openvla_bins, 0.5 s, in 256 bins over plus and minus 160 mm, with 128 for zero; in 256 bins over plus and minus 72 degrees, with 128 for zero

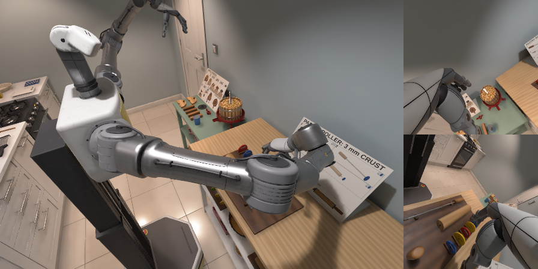R 328 117 858, 25 68 68, -69 -37 63, 104, tips 9 -10 133, 26 112 135, 6 113 135, -11 44 71. L -146 -551 1071, 10 77 63, -90 34 -27, 104, tips 9 10 133, 25 -112 135, 7 -113 135, -11 -113 131. Base. Camera 1752, -10 -77 -63

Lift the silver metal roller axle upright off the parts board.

133 155 124 124 142 160 255 128 128 128 128 128 128 128 128 128 128 128 128 128 128 128 128 128 128 255 128 128 128 128 128 128 128 128 128 128 128 128 128 128 128
